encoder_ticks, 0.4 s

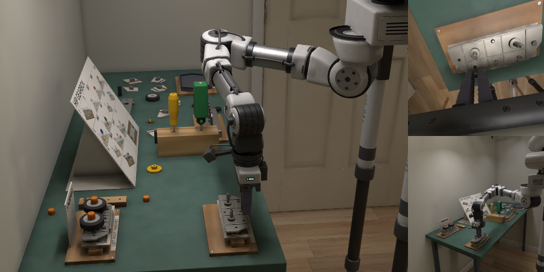R joints 31 96 -98 132 89 -80 -79, 535 202 85, 0 0 -100, -1 -100 0, 8. Torso joints 657. Base. Camera 713 1332 781, -7 -91 -41, -100 8 -1
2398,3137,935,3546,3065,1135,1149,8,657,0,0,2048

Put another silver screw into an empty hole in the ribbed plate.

2399,3132,926,3535,3057,1138,1138,0,657,0,0,2048
